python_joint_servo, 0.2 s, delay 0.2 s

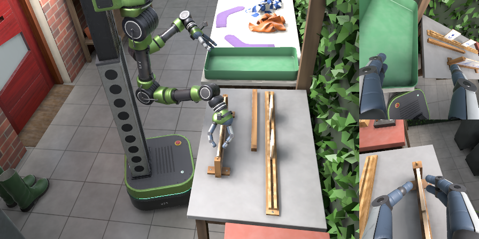R joints 33 -11 122 151 60 -29, 335 -561 135, -28 -68 -68, -94 35 3, 26, tips 0 -22 145, 12 21 147, -12 21 146. L joints 22 -17 130 80 -102 65, 429 142 192, 60 -51 -62, -33 -86 38, 126, tips 0 75 145, 12 -74 147, -12 -74 147. Torso joints 636. Base. Camera 168 -1556 1220, 1 74 -67, 99 -11 -11
right.servo_j([0.579, -0.195, 2.126, 2.643, 1.047, -0.499])
right.gripper.move(0.026)
right.move_thumb(0.000, -0.022, 0.145)
right.move_index(0.012, 0.021, 0.147)
right.move_middle(-0.012, 0.021, 0.146)
left.servo_j([0.384, -0.303, 2.261, 1.402, -1.773, 1.141])
left.gripper.move(0.126)
left.move_thumb(0.000, 0.075, 0.145)
left.move_index(0.012, -0.074, 0.147)
left.move_middle(-0.012, -0.074, 0.147)
torso.move(0.636)
base.move(0.000, 0.000, 0.000)

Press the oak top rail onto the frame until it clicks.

right.servo_j([0.325, -0.095, 2.163, 2.559, 1.294, -0.354])
right.gripper.move(0.039)
right.move_thumb(0.000, -0.029, 0.146)
right.move_index(0.012, 0.028, 0.147)
right.move_middle(-0.012, 0.028, 0.147)
